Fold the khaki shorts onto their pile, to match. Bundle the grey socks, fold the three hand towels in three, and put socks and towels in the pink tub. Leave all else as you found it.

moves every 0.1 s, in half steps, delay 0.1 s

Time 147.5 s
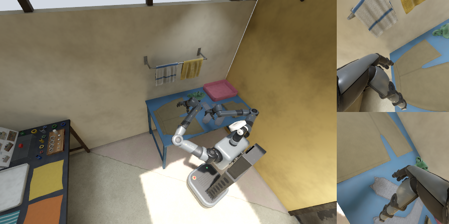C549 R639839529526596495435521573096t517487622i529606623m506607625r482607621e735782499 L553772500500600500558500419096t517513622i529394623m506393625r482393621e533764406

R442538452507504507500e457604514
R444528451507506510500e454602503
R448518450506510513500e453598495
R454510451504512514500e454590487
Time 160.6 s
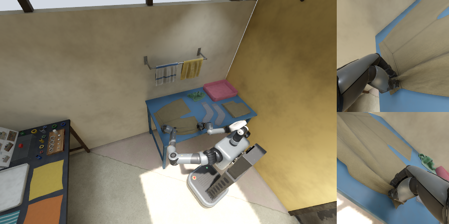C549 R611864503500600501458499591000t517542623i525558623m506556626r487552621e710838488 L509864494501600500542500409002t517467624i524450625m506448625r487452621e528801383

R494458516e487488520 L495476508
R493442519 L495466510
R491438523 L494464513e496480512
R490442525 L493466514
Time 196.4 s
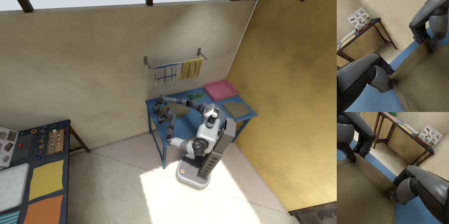C549 R482864562510599494417505445004t517535624i524553626m506556626r487547621e581810558 L495863529503599512599495513000t517463623i524448625m506447626r487452621e522812435

R505462508e510480515 L507464500i498527486e491480501
R510444508 L510446501
R512436507 L512438500
R512436507 L513438501
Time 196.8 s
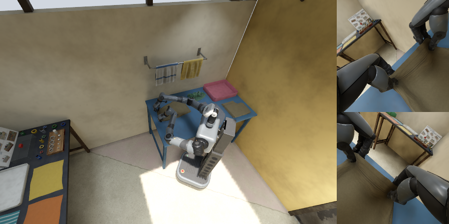C549 R483855563510599494417505445004t517535624i524553626m506556626r487547621e583806561 L497855529504599512599495513000t517462623i524448626m506448626r487452621e520809435

R512438507 L514440500e486460504
R516440506 L516440499m500516491e479438504
R518440502 L519440497e481434503
R521438503 L523440495e484434501
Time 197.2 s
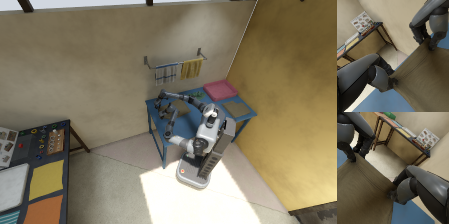C549 R486843564510599494416505445004t517535624i524553626m506556626r487547621e586802564 L500842530503599512599495513000t517462623i524448626m506448626r487452621e518801436

R523440502 L526440495e488430503
R527440501 L527442494e492438503
R529442500 L529444493e497458502
R531442499 L531442492e498460501
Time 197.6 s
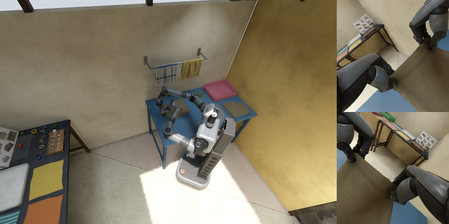C549 R492830564510599494416505445004t517535624i524553626m506556626r487547621e591798567 L505829530503599512599495513000t517462623i524447626m506448626r487452621e515787437

R532442498e515486509 L535442491e501444502
R534446497e527478511 L537446490e504430502
R529456498 L532456491e504434499
R522466497 L523466492e505448497
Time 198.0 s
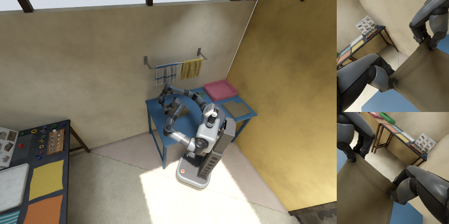C549 R499819563510599494416505445004t517535624i524553626m506556626r487547621e597794570 L512818529503599512599495513000t517462623i524447626m506448626r487452621e515776437

R512478500 L513480494e504468499
hold
hold
hold
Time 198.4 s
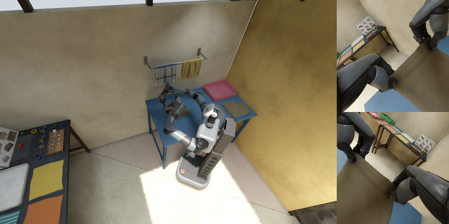C549 R501815562510599494416505445004t517535624i524553626m506556626r487547621e600792571 L514815528504599512599495513000t517462623i524447626m506448626r487452621e516769437

L502498496
R499494498 L500496493497502499500
R496488493500502500500 L493490486497504499500
R490482485502506499500 L483482478500508500500
R485474477503510501500 L474474467500510500500
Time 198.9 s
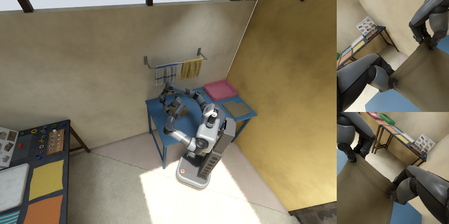C549 R501815562510599493416505446004t517535624i524553626m506556626r487547621e599792571 L513814527504599511599495512000t517462623i524447626m506448626r487452621e515768436

R481468472501512502500 L469466460500512500500
R482464469500514500500 L467464460499514498500
R482466469500514500500 L467466460497514499500
R480466470501512502500 L467466460498514501500
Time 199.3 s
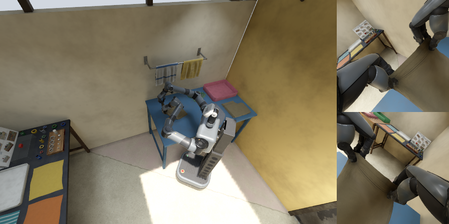C549 R497809555510599493412505453004t517535624i524553626m506556626r487547621e597790570 L507808520505599511600495503000t517462623i524447626m506448626r487452621e511767426

R483466470501512502500 L467466460500514500500
R483464470500514500500 L467466460500514500500e490484452
R484468472502514499500 L469468463498512501500
R487474477502510499500 L476474470497510499500
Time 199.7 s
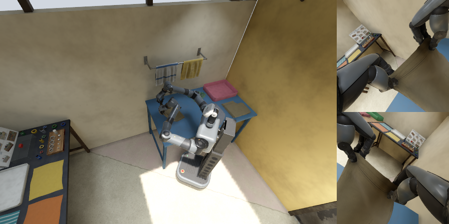C549 R493802548509599491408505462004t517535624i524553626m506556626r487547621e593788569 L500801512506599511600495493000t517461623i524447626m506448626r487452621e508765415

R491482487500506500500 L483482478499506498500
L492490488500504500500
hold
hold
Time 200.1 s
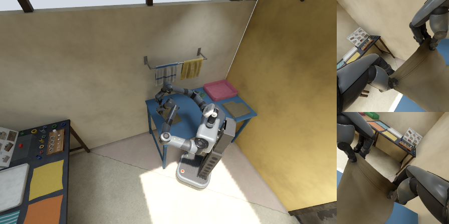C549 R491798544509599491406505467004t516535624i524553626m506556626r487547621e590786568 L496797508507599511599495489000t517461623i524447626m506448626r487452621e507764410

R499496503
R499492503e503492501 L499492496
R499484503e504480502 L499484496e502482499
R501474504e503472501 L499474496e502474499
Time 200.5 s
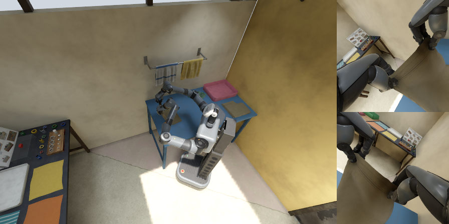C549 R491797545509599491406505467004t516535624i524553626m506556626r487547621e590786568 L496797508506599510599495488000t517461623i524447626m506448626r487452621e507763410

R502464503e500468500 L502466496e500468500
R501456502e500462500 L502456496e500460500
R499450503e497458499 L502452496e500458500
R499450503e497456499 L499450496e500456500
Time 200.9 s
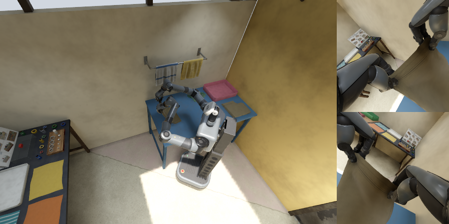C549 R491790545509599491406505467004t516535624i524553626m506556626r487547621e590779568 L496790508506599510599495488000t517461623i524447626m506448626r487452621e508756410

R499452503e500454500 L499452496e500454500
R501454504e503454501 L502454496e502454499
R501460504e503462501 L502462496e500462500
R502460503e501464502 L501464497e499462498
